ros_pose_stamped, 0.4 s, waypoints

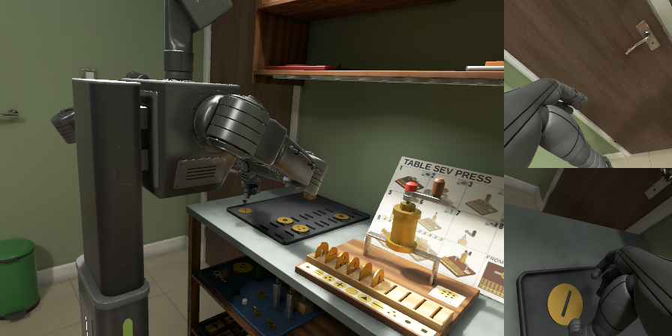R 429 223 888, -3 -3 -100, 74 67 -4, 36, tips 12 6 95, 13 73 95, 5 37 62, -8 34 56, -18 33 50. L 294 609 1157, 31 14 -94, -85 -40 -34, 81, tips 13 10 103, 18 -89 104, 3 -90 105, -11 -90 102, -24 -88 86. Base. Camera -286 -712 1304, 60 76 -24, 80 -60 6
right_pose: {position: {x: 0.4292, y: 0.2230, z: 0.8878}, orientation: {x: -0.405, y: -0.914, z: 0.017, w: 0.007}}
right_gripper: {position: 0.0365}
right_thumb: {thumb_x: 0.0123, thumb_y: 0.0058, thumb_z: 0.0947}
right_index: {index_x: 0.0129, index_y: 0.0731, index_z: 0.0952}
right_middle: {middle_x: 0.0054, middle_y: 0.0367, middle_z: 0.0623}
right_ring: {ring_x: -0.0081, ring_y: 0.0340, ring_z: 0.0558}
right_little: {little_x: -0.0178, little_y: 0.0325, little_z: 0.0502}
left_pose: {position: {x: 0.2938, y: 0.6090, z: 1.1568}, orientation: {x: -0.831, y: 0.530, z: -0.093, w: 0.145}}
left_gripper: {position: 0.0806}
left_thumb: {thumb_x: 0.0126, thumb_y: 0.0104, thumb_z: 0.1033}
left_index: {index_x: 0.0177, index_y: -0.0891, index_z: 0.1042}
left_middle: {middle_x: 0.0033, middle_y: -0.0895, middle_z: 0.1052}
left_ring: {ring_x: -0.0105, ring_y: -0.0901, ring_z: 0.1021}
left_little: {little_x: -0.0237, little_y: -0.0879, little_z: 0.0857}
base: {forward: 0.0000, left: 0.0000, turn_left: 0.000}

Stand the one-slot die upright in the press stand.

right_pose: {position: {x: 0.4293, y: 0.2228, z: 0.8436}, orientation: {x: -0.400, y: -0.916, z: 0.015, w: 0.007}}
right_gripper: {position: 0.0364}
right_thumb: {thumb_x: 0.0131, thumb_y: 0.0057, thumb_z: 0.0949}
right_index: {index_x: 0.0129, index_y: 0.0730, index_z: 0.0959}
right_middle: {middle_x: 0.0054, middle_y: 0.0367, middle_z: 0.0624}
right_ring: {ring_x: -0.0082, ring_y: 0.0340, ring_z: 0.0558}
right_little: {little_x: -0.0174, little_y: 0.0323, little_z: 0.0501}
left_pose: {position: {x: 0.2935, y: 0.6089, z: 1.1569}, orientation: {x: -0.831, y: 0.530, z: -0.093, w: 0.145}}
